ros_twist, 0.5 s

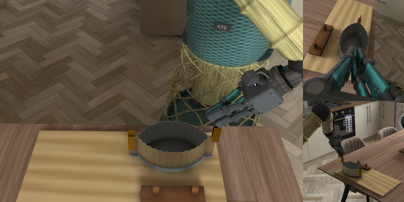R 659 96 160, 27 -66 -70, -92 -38 0, 3. Camera 1210 147 710, -67 -27 -69, -39 92 2

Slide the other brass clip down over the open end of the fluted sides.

twist: {linear: {x: 0.003, y: -0.005, z: -0.041}, angular: {x: 0.00, y: 0.00, z: 0.00}}
gripper: {position: 0.000}
